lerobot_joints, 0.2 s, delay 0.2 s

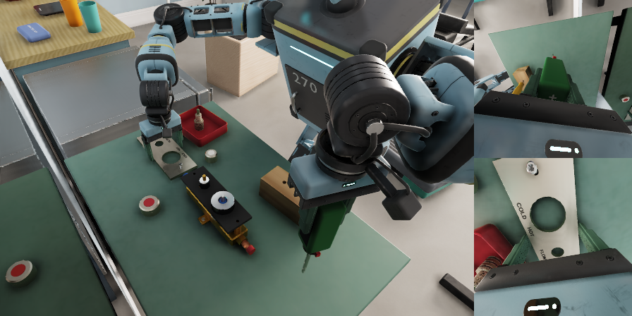R joints 108 47 -100 102 -98 78 -34, 493 -246 853, 0 -1 -100, 100 0 0, 92. L joints 143 53 -100 93 109 -103 109, 499 327 1137, -1 0 -100, 93 -37 -1, 42. Torso joints 430. Base. Camera 767 456 1517, -45 -56 -69, -79 61 2
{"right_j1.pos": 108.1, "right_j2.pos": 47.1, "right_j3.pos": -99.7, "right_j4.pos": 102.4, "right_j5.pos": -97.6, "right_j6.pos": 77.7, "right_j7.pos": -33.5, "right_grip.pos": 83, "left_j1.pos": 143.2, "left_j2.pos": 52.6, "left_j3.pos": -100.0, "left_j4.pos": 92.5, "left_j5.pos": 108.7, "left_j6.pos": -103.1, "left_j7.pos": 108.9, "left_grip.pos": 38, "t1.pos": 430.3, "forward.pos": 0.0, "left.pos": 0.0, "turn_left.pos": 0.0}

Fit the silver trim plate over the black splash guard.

{"right_j1.pos": 114.7, "right_j2.pos": 46.7, "right_j3.pos": -97.1, "right_j4.pos": 104.6, "right_j5.pos": -91.6, "right_j6.pos": 84.2, "right_j7.pos": -32.0, "right_grip.pos": 73, "left_j1.pos": 143.1, "left_j2.pos": 52.6, "left_j3.pos": -100.0, "left_j4.pos": 92.5, "left_j5.pos": 108.7, "left_j6.pos": -103.1, "left_j7.pos": 108.9, "left_grip.pos": 27, "t1.pos": 431.1, "forward.pos": 0.0, "left.pos": 0.0, "turn_left.pos": 0.0}
